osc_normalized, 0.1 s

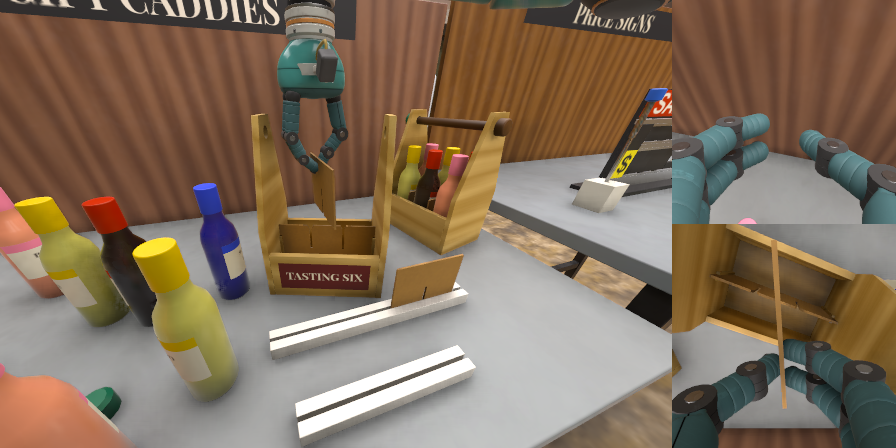R 537 -136 201, 1 0 -100, 2 100 0, 0, tips 0 -9 145, 12 5 146, -12 5 146. L 659 262 331, 91 9 -41, 10 -99 0, 22, tips 0 20 145, 12 -19 147, -12 -19 146. Base. Head -22 29. Camera 193 -34 282, 81 -33 -48, -37 -93 0

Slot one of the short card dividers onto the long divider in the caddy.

[-0.001, 0.010, -0.007, 0.008, -0.015, -0.077, 1.00, 0.000, 0.000, 0.000, 0.000, 0.000, 0.000, 0.000, 0.000, 0.000, 0.000, 0.000, 0.000, 0.000, 0.000, 0.000, 0.65, 0.000, 0.000, 0.000, 0.000, 0.000, 0.000, 0.000, 0.000, 0.000, 0.000, 0.000, 0.000, 0.000, 0.000]
